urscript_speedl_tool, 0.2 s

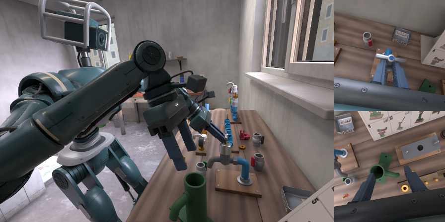R 24 184 290, 30 94 -14, -40 -1 -92, 64. L 171 255 490, 68 70 -22, -31 1 -95, 16. Base. Camera 1222, -2 28 96, 100 9 0

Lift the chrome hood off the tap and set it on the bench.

speedl(in_tool([0.000, 0.000, 0.000, 0.00, 0.00, 0.00]), a=5) # right
rq_move(107) # right
speedl(in_tool([0.016, -0.001, -0.016, 0.00, 0.00, 0.00]), a=5) # left
rq_move(255) # left
set_base([0.000, 0.000, 0.00])
